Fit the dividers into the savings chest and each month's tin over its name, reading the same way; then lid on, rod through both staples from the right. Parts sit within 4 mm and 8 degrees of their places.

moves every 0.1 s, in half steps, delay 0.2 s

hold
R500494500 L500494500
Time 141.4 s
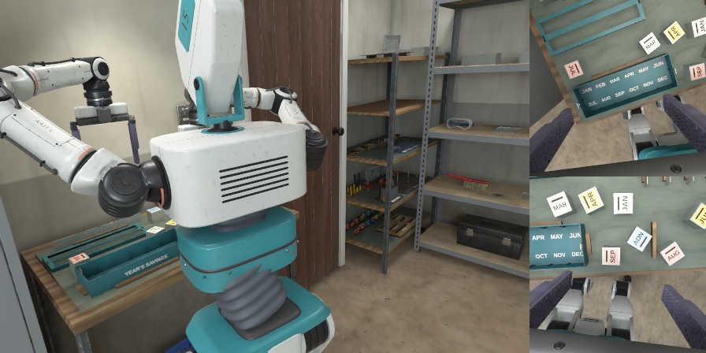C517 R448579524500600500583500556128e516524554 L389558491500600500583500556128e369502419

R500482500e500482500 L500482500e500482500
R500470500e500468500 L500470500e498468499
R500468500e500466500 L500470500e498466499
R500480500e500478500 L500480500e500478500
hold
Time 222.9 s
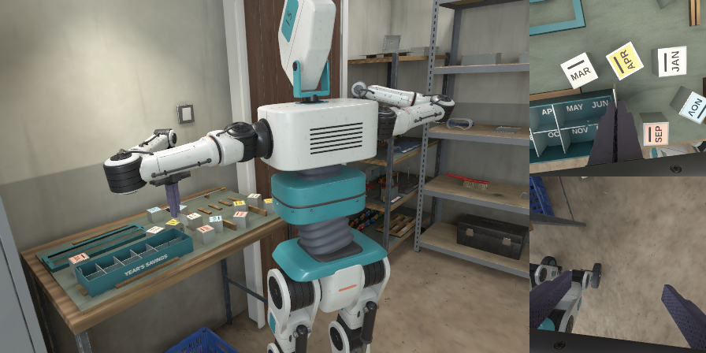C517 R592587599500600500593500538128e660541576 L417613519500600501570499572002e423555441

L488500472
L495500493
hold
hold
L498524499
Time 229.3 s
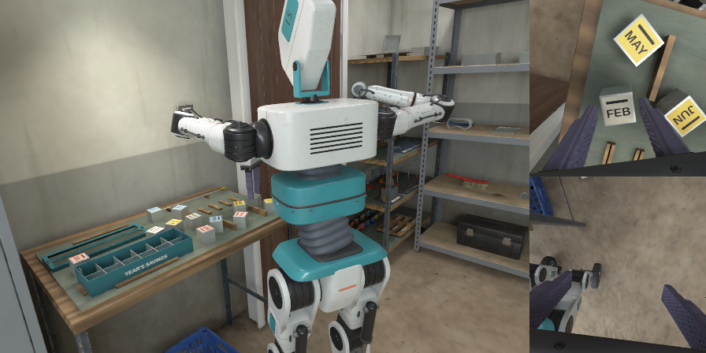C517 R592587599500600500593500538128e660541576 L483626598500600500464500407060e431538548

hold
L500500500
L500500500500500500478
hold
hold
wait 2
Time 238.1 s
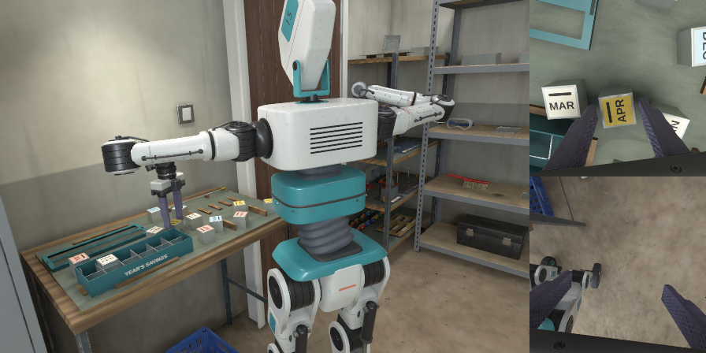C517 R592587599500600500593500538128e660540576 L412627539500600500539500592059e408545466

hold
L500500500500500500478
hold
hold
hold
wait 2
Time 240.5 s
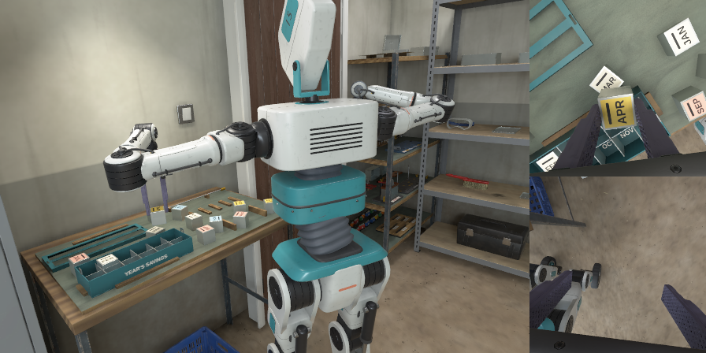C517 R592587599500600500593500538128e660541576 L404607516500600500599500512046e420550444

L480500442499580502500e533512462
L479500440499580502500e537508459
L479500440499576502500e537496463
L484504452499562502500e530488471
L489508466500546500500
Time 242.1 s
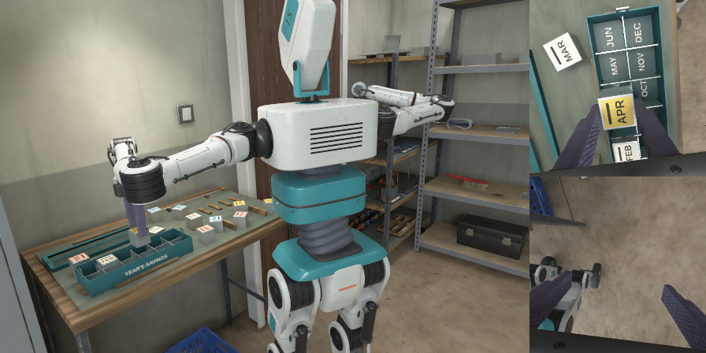C517 R592587599500600500593500538128e660540576 L398616496500600500572500430046e434551430

L501526498
L500526500
L500516500
hold
hold
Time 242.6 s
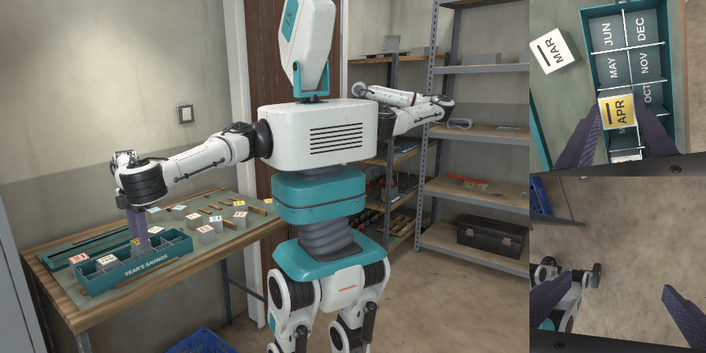C517 R592587599500600500593500538128e660541576 L398623495500600500572500430046e434552429

hold
hold
L500500500500500500510
L500500500500500500506
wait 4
L502492501
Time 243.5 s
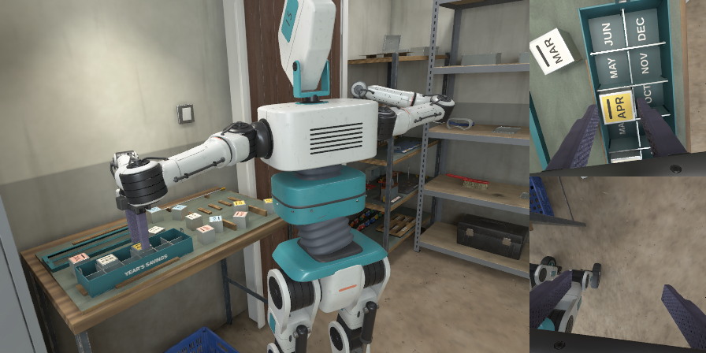C517 R592587599500600500593500538128e660541576 L398623495500600500572501430052e434552429

L504476505
L519470520500496500507
L541476544500490500500
L563488571498484499500e462500534
L579496587498480499500e447498548
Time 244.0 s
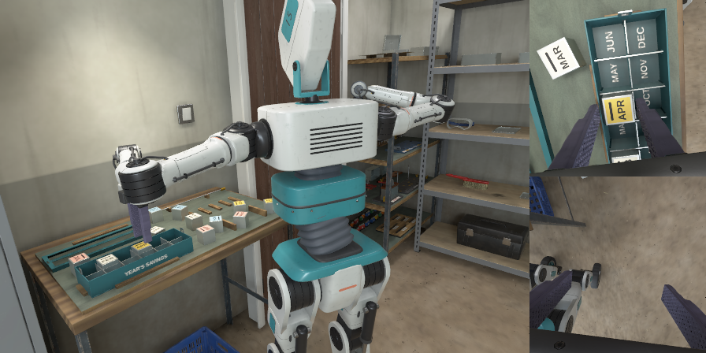C517 R592587599500600500593500538128e660541576 L404617502499600500575501434052e432551431

L585500592500476500500e438486564
L589500594501474498500e434486580
L589498594501474498500
L589500594501476498500
L594502590501476498500
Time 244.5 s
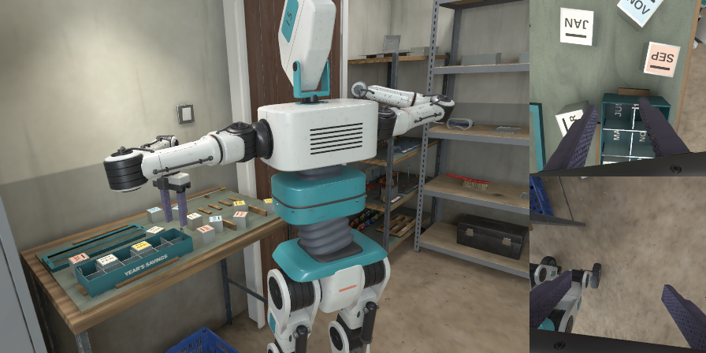C517 R592587599500600500593500538128e660541576 L428617528499600499588501453059e415548451

L600500583501478498500
L610500570501478498500e473472641
L619500554502476497500
L616502539501478498500
L609506527501480498500
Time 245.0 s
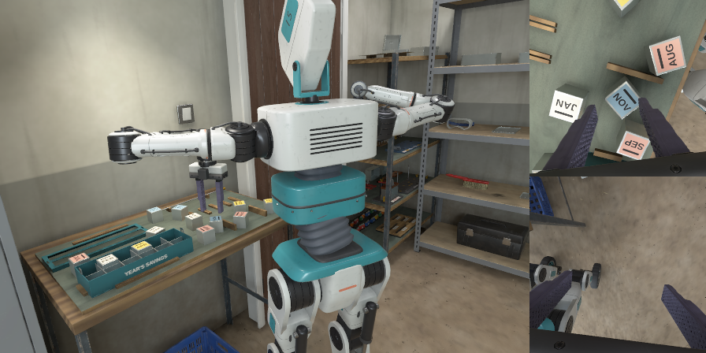C517 R592587599500600500593500538128e660541576 L457617547499600499596500473059e405540490

L584514518502484497500
L547526511
L519526504501498498500
L503514502
hold
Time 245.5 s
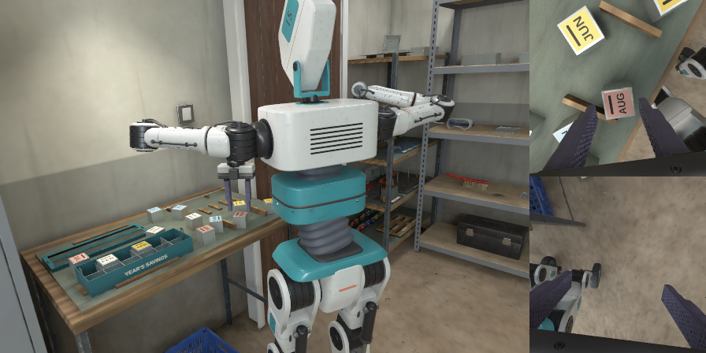C517 R592587599500600500592500538128e660541576 L472622550500600499598500481059e408541513

hold
hold
L500508500
L500518500
L500522500
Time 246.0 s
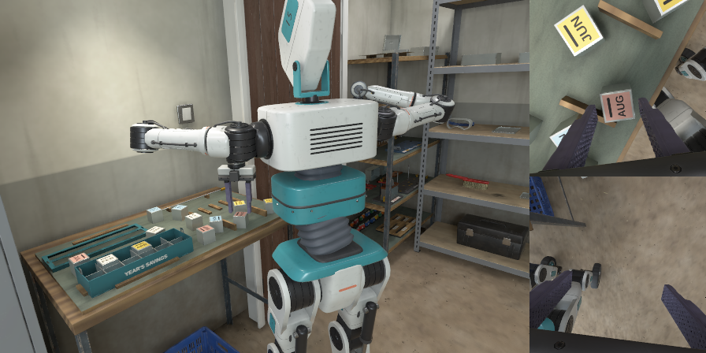C517 R592587599500600500593500538128e660541576 L472623550500600500598500481059e408542513

L500522500
hold
L500504500
hold
L500500500500500500478
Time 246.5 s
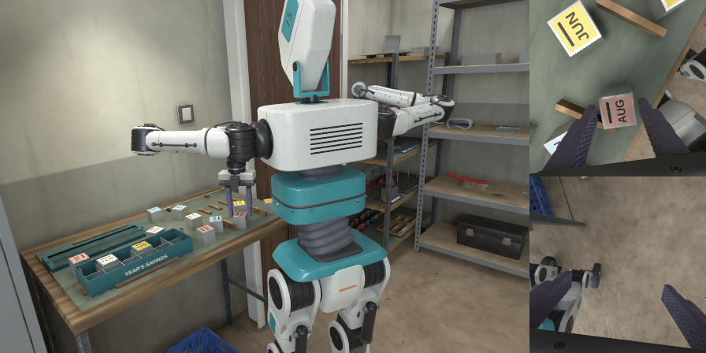C517 R592587599500600500593500538128e660541576 L472627550500600500598500481059e408544514

hold
hold
hold
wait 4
L500482500e502482501
L500460500
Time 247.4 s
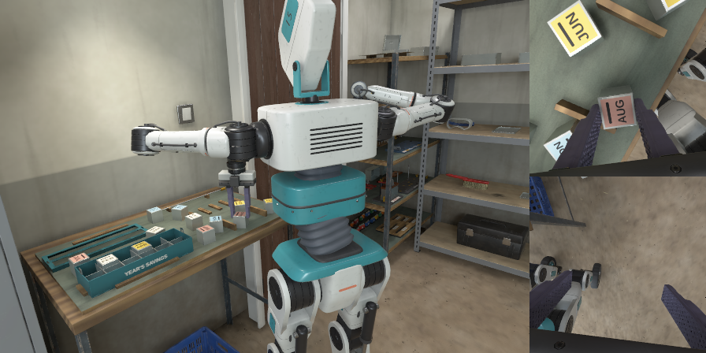C517 R592587599500600500593500538128e660541576 L472627550500600500598500481046e408544514

L497430501
L490410497
L463424488500504500500
L431452477500510500500
L401478467500514500500
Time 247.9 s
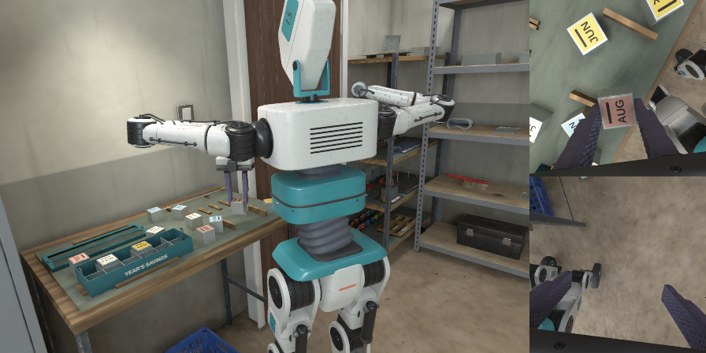C517 R592587599500600500593500538128e660540576 L467608549500600500598500479046e407536506

L385494460499516502500
L383500447499516502500
L388502438499516502500
L396502424498518503500
L404500413498518503500e552538376
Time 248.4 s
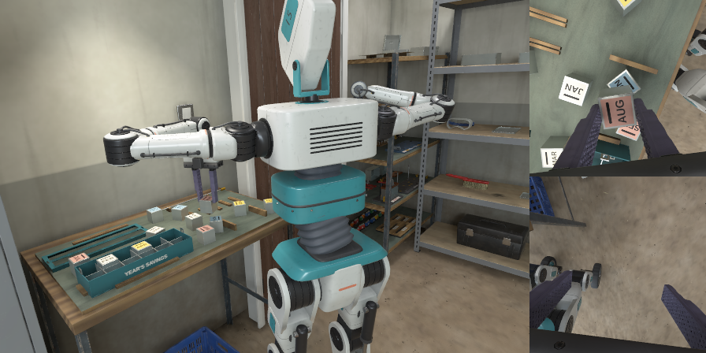C517 R592587599500600500593500538128e660540576 L437606534501600501593499464046e408543467

L415500403499518502500e566546381
L423502396499518502500e575542393
L425502393499518502500e578526411
L427500394497520501500e575502421
L428500392496520502500e570478434
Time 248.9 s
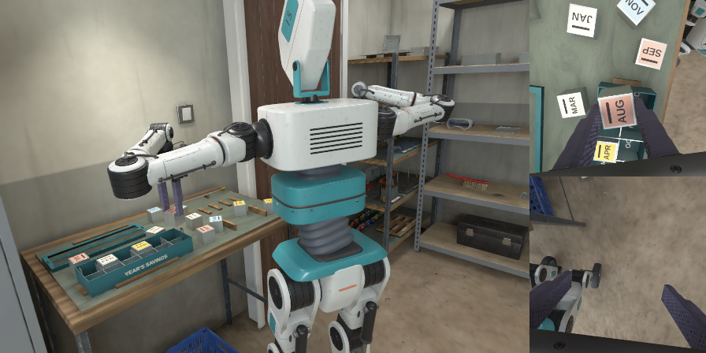C517 R592587599500600500593500538128e660540576 L415606507502600501586499449046e427553436

L426500391498520503500
L425498393498520503500
L427500394499518502500
L432504401499516502500e530498483
L442506416499514502500e519506490
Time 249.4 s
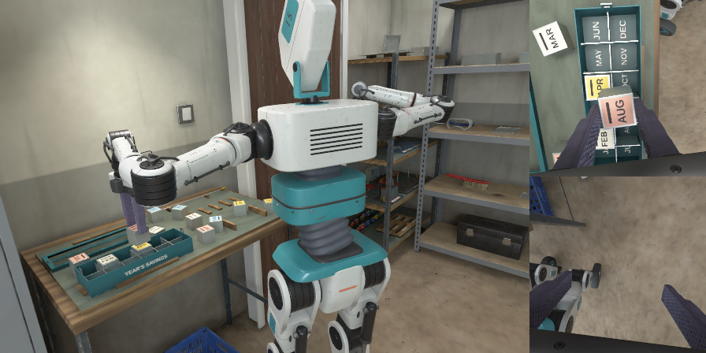C517 R592587599500600500593500538128e660541576 L396606477501600501575500434046e444550423

L462518446
L482526476
L493518492
L497506498499502502500
hold
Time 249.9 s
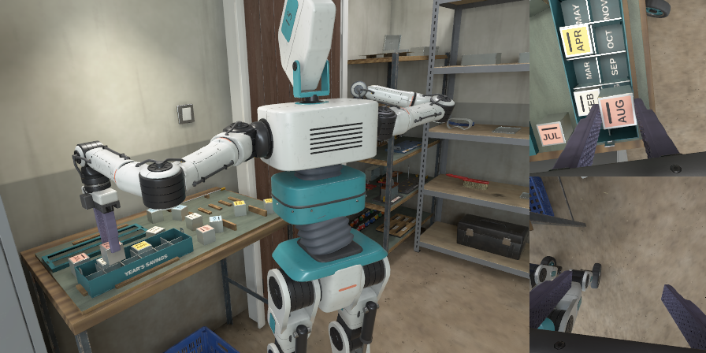C517 R592587599500600500593500538128e660541576 L389611467500600500572500430046e447551421

hold
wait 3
L501498503
hold
hold
hold
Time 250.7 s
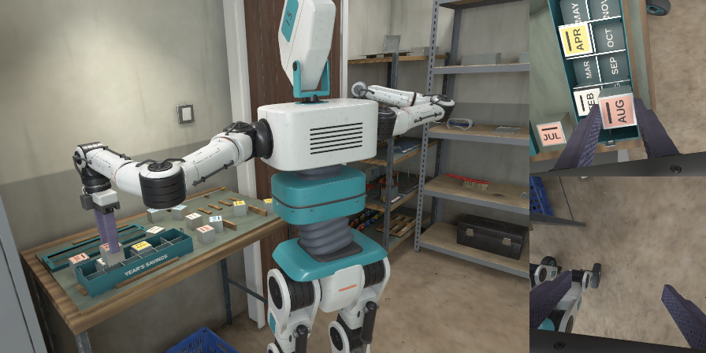C517 R592587599500600500593500538128e660541576 L389610468500600500571500430046e447551421

L501524498
L501546498500498500500
L498542499
L497528501
L499526502
L500528500e499508502
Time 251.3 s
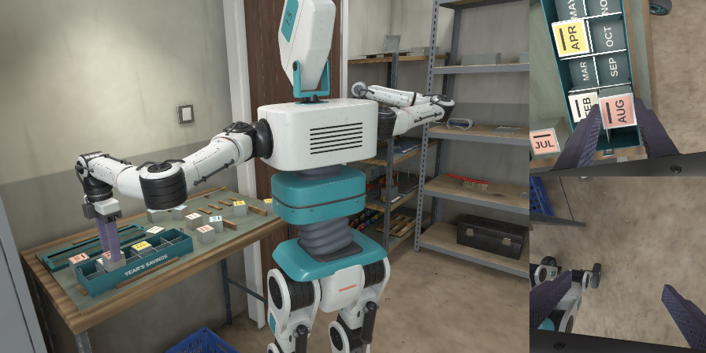C517 R592587599500600500593500538128e660541576 L389619467500600500572500430046e447552421

L500518500e503508499
Le499506502
hold
hold
L500500500500500500510
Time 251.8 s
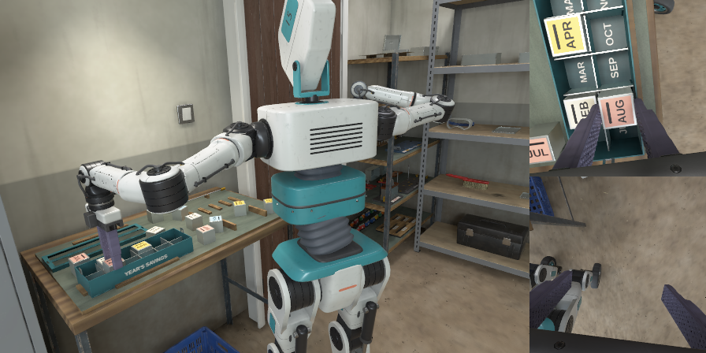C517 R592587599500600500593500538128e660541576 L388623468500600500572500430046e448554421

L500500500500500500506
hold
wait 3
L500498500
L501484503
L500472512500498500507
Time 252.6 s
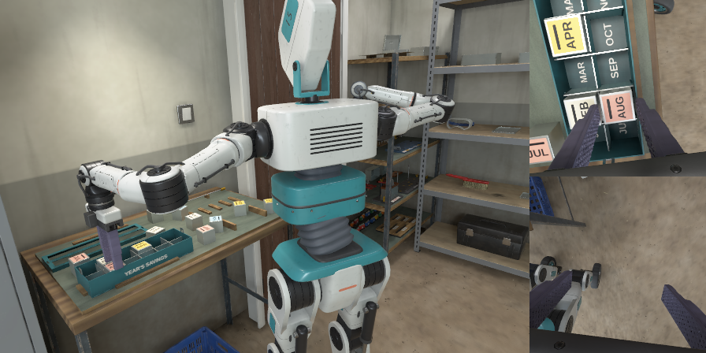C517 R592587599500600500593500538128e660541576 L388623468500600500572500430052e448554421

L499472543500486500500
L496480576500474500500
L494492603500462500500e434500543
L495498617500454500500e424502556
L495500622500448500500e420494567
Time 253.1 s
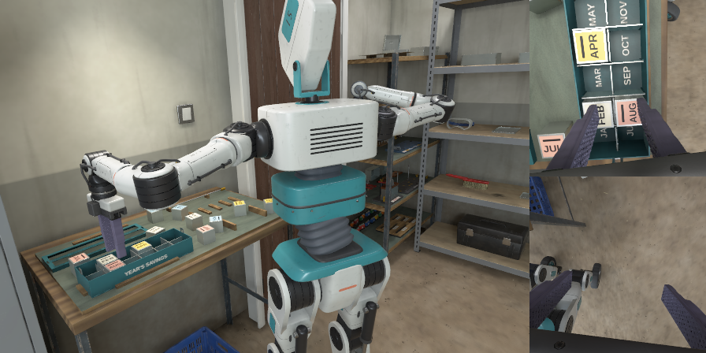C517 R592587599500600500593500538128e660541576 L388617479500600500581500441059e438552427

L496500624500446500500e423490574
L496500624502444501500
L494500623502442501500
L494502623501442498500
L496500624503442499500
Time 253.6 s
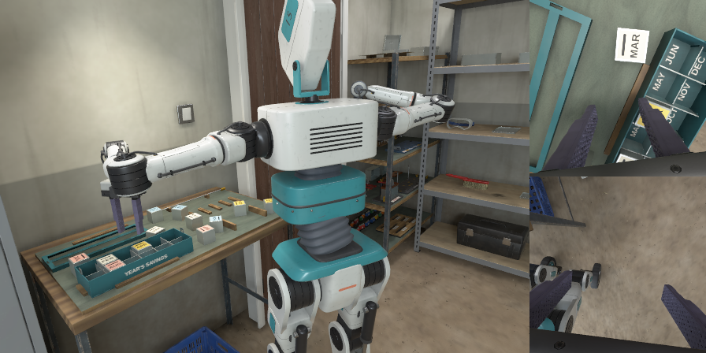C517 R592587599500600500593500538128e660540576 L386617517500600499600500493059e417548449

L496500624502442501500
L496500624502444501500
L494500623502448501500
L495500622500450500500e487484619
L496504613502454501500e496484613
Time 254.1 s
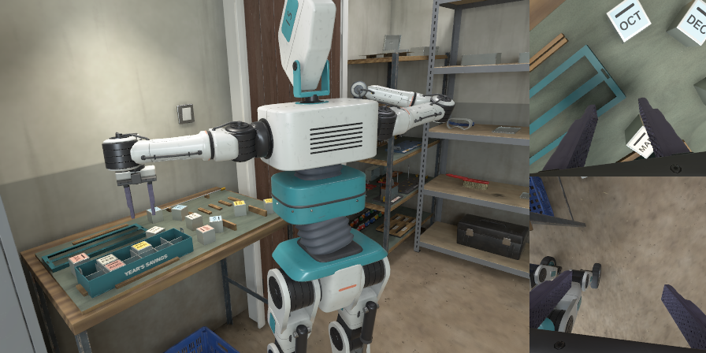C517 R592587599500600500593500538128e660540576 L385617548501600500591500541059e405543480

L496508597501464503500
L498520561502480501500
L499528527502492501500
L497518505
L500506500
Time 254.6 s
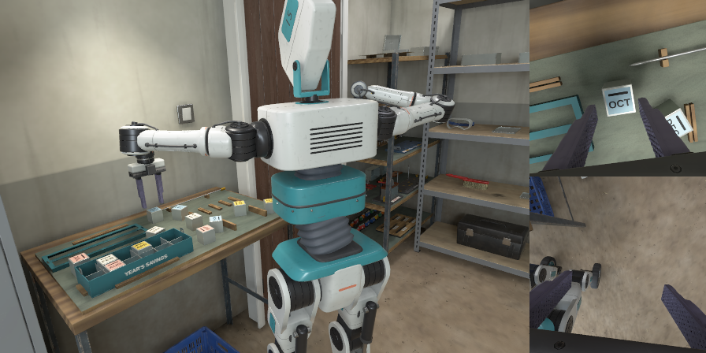C517 R592587599500600500592500538128e660540576 L384621572501600499573500568059e406542502

hold
hold
hold
hold
hold
L498500499
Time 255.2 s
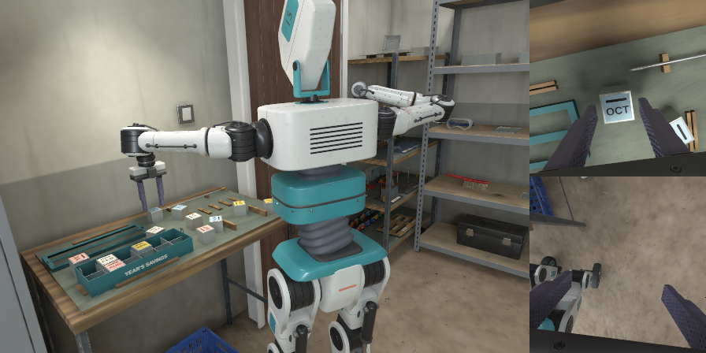C517 R592587599500600500593500538128e660540576 L384622572500600500574500568059e406542502

hold
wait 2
L501510498
L503520499
L503524499
L500522500
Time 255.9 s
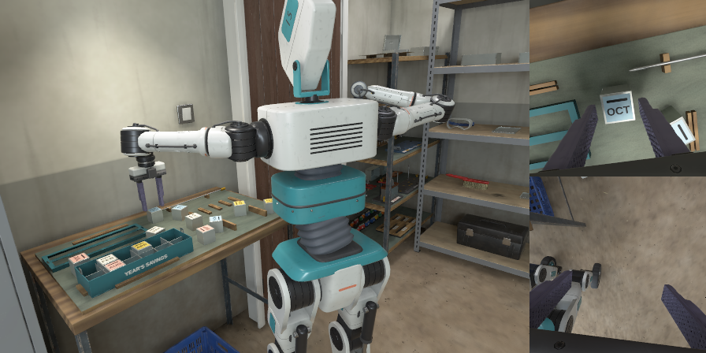C517 R592587599500600500593500538128e660540576 L384624572500600500574500568059e406543502

L500512500
L500504500
hold
L500500500500500500478
hold
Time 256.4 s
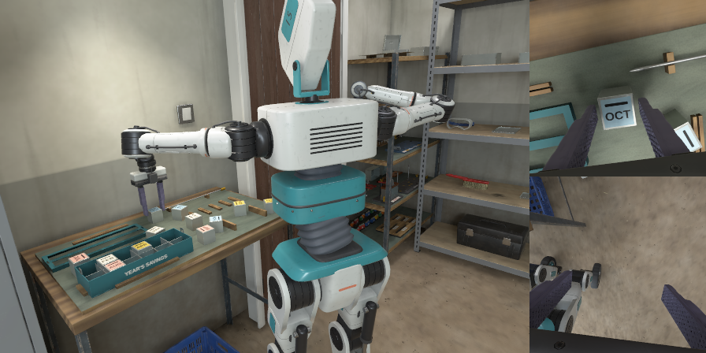C517 R592587599500600500593500538128e660540576 L384627572500600500574500568059e406544502

hold
hold
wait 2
L500484500
L500462500
L501432498
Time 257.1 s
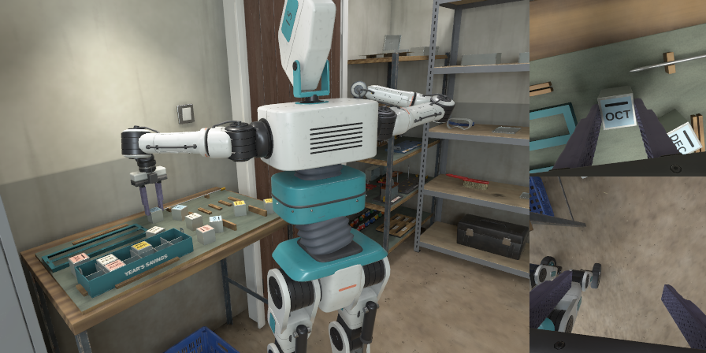C517 R592587599500600500593500538128e660540576 L384626572500600500574500568046e406543502

L502412492
L507422467
L517448438e496486434
L524476410500498500500e499498405
L528492390
